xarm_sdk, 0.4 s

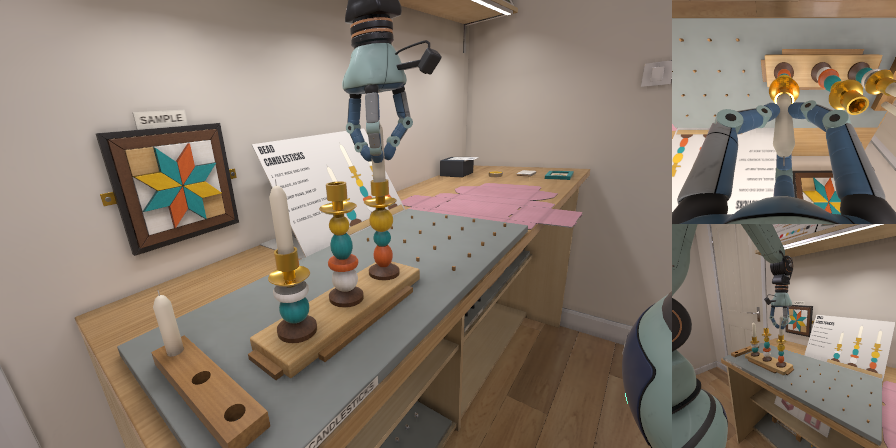R 404 -2 1050, -1 0 -100, 50 87 0, 14, tips 0 -14 146, 12 7 146, -14 8 146. Base. Camera 87 421 1109, 68 -67 -31, -72 -69 -9
arm.set_servo_cartesian([404.5, -1.6, 1050.0, -179.8, -0.4, 150.1])
arm.set_gripper_position(85)
arm.move_thumb(0.0, -14.2, 145.8)
arm.move_index(12.5, 7.0, 145.7)
arm.move_middle(-14.4, 8.4, 145.8)
base.move(0.0, 0.0, 0.0)

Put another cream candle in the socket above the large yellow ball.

arm.set_servo_cartesian([404.7, -1.6, 1040.5, -179.7, -0.4, 150.1])
arm.set_gripper_position(1)
arm.move_thumb(0.0, -10.7, 144.3)
arm.move_index(8.5, 4.5, 143.7)
arm.move_middle(-10.4, 5.9, 143.8)
base.move(0.0, -0.1, 0.0)
